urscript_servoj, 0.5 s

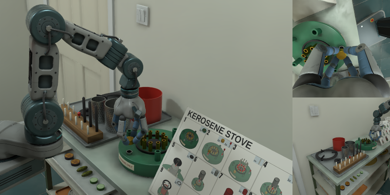R joints 69 -43 0 129 0 52 -130, 373 -278 120, 0 0 -100, -24 97 0, 26, tips 0 -22 157, 23 0 157, 0 23 157, -23 0 157. Torso joints 577. Camera -439 -1031 752, 70 59 -40, 65 -76 2
servoj([1.2015, -0.7500, -0.0062, 2.2431, -0.0004, 0.9049, -2.2603])
rq_move(214)
set_thumb([0.000, -0.022, 0.157])
set_index([0.023, 0.000, 0.157])
set_middle([0.000, 0.023, 0.157])
set_ring([-0.023, 0.000, 0.157])
set_torso([0.577])

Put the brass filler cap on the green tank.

servoj([1.1985, -0.7489, 0.0606, 2.2914, -0.0004, 0.7912, -2.2587])
rq_move(237)
set_thumb([0.000, -0.009, 0.151])
set_index([0.003, 0.000, 0.147])
set_middle([0.000, 0.002, 0.147])
set_ring([-0.003, 0.000, 0.147])
